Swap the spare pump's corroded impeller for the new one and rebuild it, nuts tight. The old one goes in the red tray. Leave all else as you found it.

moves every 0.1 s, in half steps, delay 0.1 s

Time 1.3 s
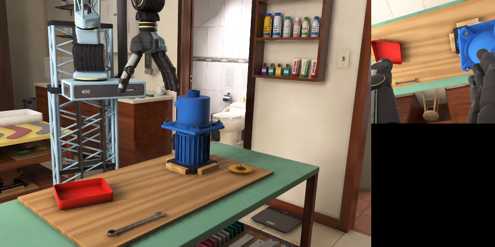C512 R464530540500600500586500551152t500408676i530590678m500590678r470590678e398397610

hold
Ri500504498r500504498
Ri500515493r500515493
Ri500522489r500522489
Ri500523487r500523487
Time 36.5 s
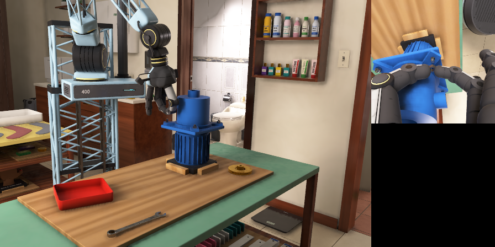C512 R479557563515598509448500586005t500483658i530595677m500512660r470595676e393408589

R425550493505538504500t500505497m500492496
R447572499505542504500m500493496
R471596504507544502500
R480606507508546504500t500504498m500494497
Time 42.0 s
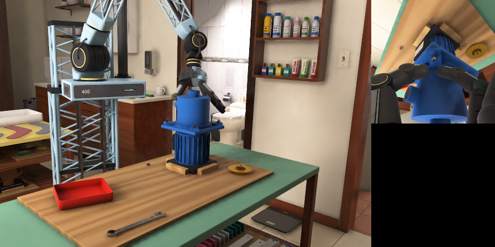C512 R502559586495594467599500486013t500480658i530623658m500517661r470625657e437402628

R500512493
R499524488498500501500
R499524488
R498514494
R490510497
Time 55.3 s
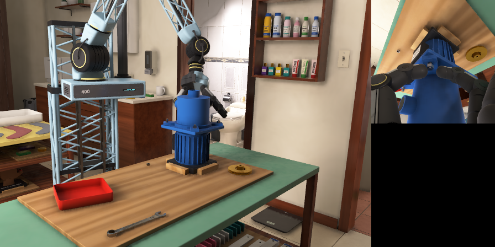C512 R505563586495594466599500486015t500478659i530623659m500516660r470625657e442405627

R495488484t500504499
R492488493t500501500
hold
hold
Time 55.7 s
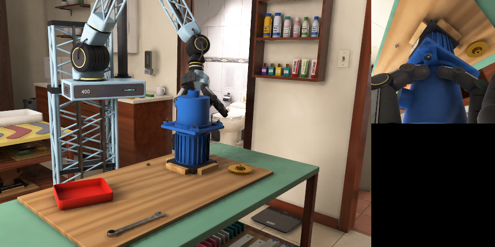C512 R504561582495594466599500486012t500482658i530623659m500517660r470625657e441404625

R500498500
Rt500498500m500502500
R498500504504498499500t500494500m500505500
R497500510507496500500t500495500
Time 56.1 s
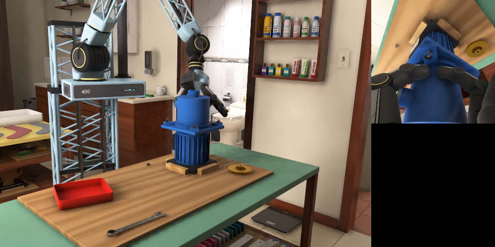C512 R504561582495594466599500486013t500481658i530623659m500517660r470625657e440404625

R495500514512496499500
R495502516515494496500
R495506516516494498500
R494508515514496499500
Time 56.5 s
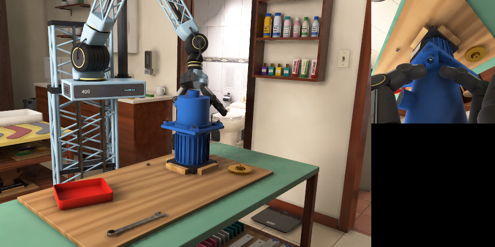C512 R504562585497596473599500489022t500476658i530623659m500522660r470625657e437404623

R497510512513498498500
R499510508512500499500
hold
hold
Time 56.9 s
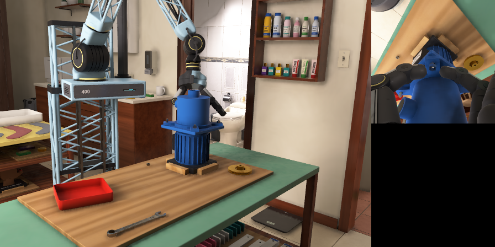C512 R503563588499598482600500491022t500476658i530623659m500522660r470625657e435404618

hold
hold
R500500500t500503500i500502498m500499500
Rt500506500m500495500
Rt500506500
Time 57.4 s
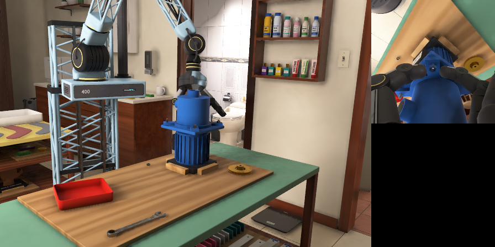C512 R503564588498598483600500491022t500477658i530623659m500522660r470625657e435404618

Rm500495500
Rt500503500m500495500
Rt500503500m500495500
Rt500498500m500495500
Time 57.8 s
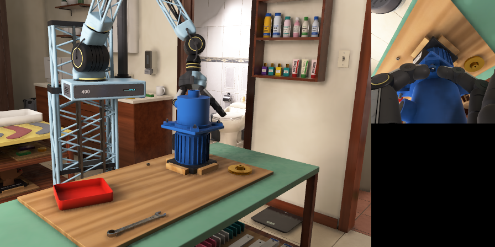C512 R503564588498598483600500491011t500482658i530622659m500516660r470625657e435404618

Rm500495500
Rt500501499i500502498m500498499r500499501
Rt500504498i500499500m500497497r500495504
R500500500500498500500i500498502m500496497r500493506
R500500500500490500500i500498501r500493506
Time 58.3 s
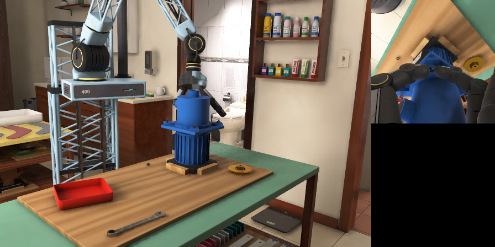C512 R503564588498598483600500491007t500482658i530621660m500512660r470624658e435404618

R500500500500482500500t500503499r500493505
R497498500500478500500i500499500m500495498r500494504
R497498500500480500500t500504499i500501499r500495504
R498496501500484500500t500504498i500501499m500494497r500494504
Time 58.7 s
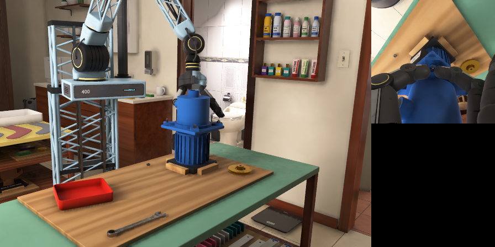C512 R503563588500598483600500502006t500483657i530614666m500512659r470615665e434404617

R500496500500488500500t500505498m500492497r500493504
Ri500501499m500491496r500495503
R500496500t500506497i500501499r500494503
R500494500t500507496i500501499m500490494r500495503
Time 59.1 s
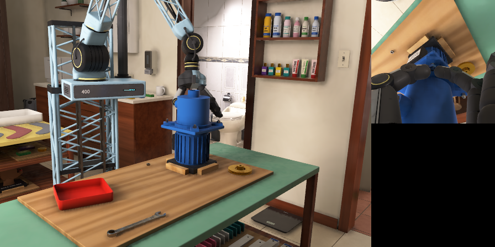C512 R503563588502598483599500511005t500483658i530611668m500512660r470607669e432404616

R500492500t500508496i500501499m500489494r500493504
R499488498i500502499m500488494r500494503
R500484500t500509495i500502499m500487493r500494503
R498482501
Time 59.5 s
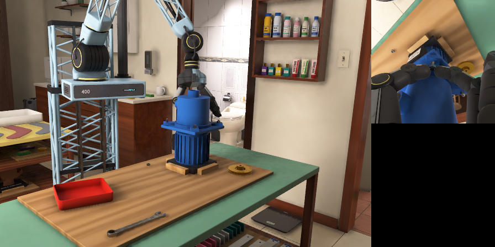C512 R503561588502598483599500510005t500483658i530606671m500512660r470601673e431403617

R498482501i500501499r500496502
R500486500
R502490499
Ri500497502r500498501
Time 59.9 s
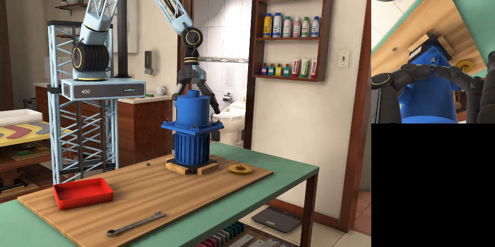C512 R503558588502598483599500510005t500483658i530608670m500512660r470597675e429401618

Ri500495503
hold
Ri500498501
R496502505t500508496i500498501m500489494
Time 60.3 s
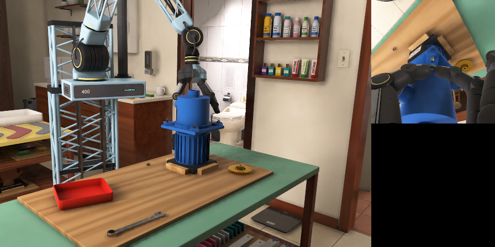C512 R503557588502598483599500510005t500483658i530604672m500512660r470595676e429401618

R494518532500508497500t500507496i500498501m500491495
R493540560502516493500t500506497m500492496
R496562568501518492500t500505497i500498501m500493497
R499578556501518492500i500498501m500494497
